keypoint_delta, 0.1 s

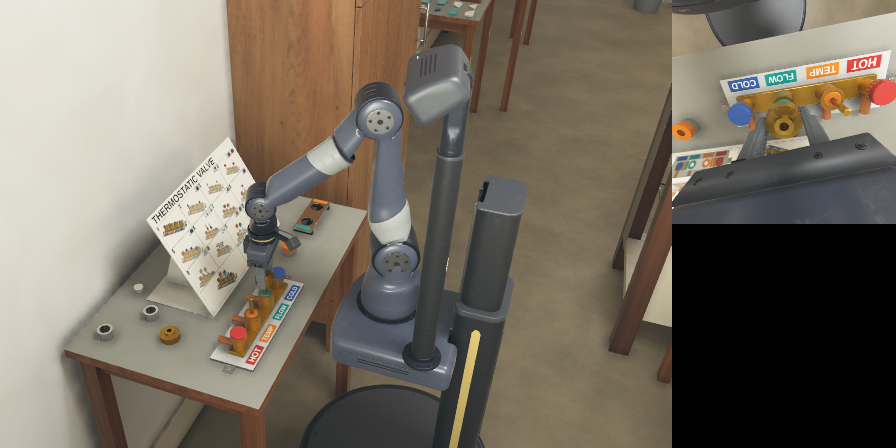R -144 1109 1287, 0 100 0, -21 0 -98, 46. Base. Camera 1218, 2 59 81, 100 -3 0

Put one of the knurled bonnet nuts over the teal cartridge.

R500505501497500490501500508 B500500500
